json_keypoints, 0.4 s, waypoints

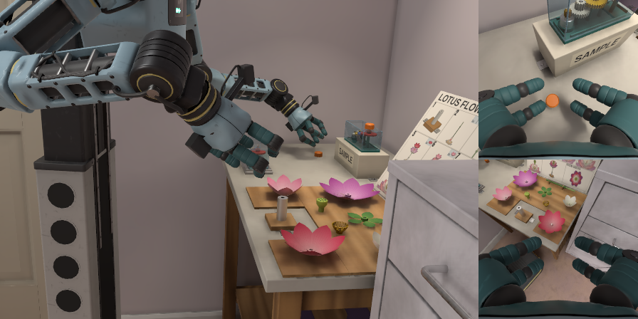R 298 -330 1002, 56 49 -67, 66 -75 0, 41, tips 19 -28 113, 19 28 113, -19 28 113, -19 -29 113. L 492 486 831, 72 -23 -65, -30 -95 1, 34, tips 19 25 110, 19 -25 110, -19 -25 110, -19 25 110. Base. Camera 304 -1040 1218, -5 96 -29, 100 6 4
{"right": {"points": [231.0, -389.1, 1082.6, 277.9, -307.6, 1002.0, 318.0, -353.1, 1002.2], "thumb": [18.6, -28.5, 112.7], "index": [18.6, 28.4, 112.6], "middle": [-18.6, 28.3, 112.5], "ring": [-18.6, -29.0, 113.1]}, "left": {"points": [405.5, 514.2, 908.9, 484.2, 460.3, 831.2, 500.3, 512.0, 830.5], "thumb": [18.6, 25.3, 109.5], "index": [18.6, -25.0, 109.6], "middle": [-18.6, -25.4, 109.7], "ring": [-18.6, 25.2, 109.7]}, "base": [0.0, 0.0, 0.000]}

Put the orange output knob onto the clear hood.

{"right": {"points": [231.0, -389.2, 1082.3, 278.0, -307.8, 1002.0, 318.0, -353.0, 1002.2], "thumb": [18.6, -28.6, 112.8], "index": [18.6, 29.0, 112.6], "middle": [-18.6, 28.3, 112.4], "ring": [-18.6, -29.1, 113.2]}, "left": {"points": [419.2, 512.3, 896.1, 506.0, 471.0, 819.4, 514.6, 524.6, 819.4], "thumb": [18.6, 25.8, 109.6], "index": [18.6, -25.3, 109.7], "middle": [-18.6, -25.7, 109.8], "ring": [-18.6, 25.5, 109.9]}}
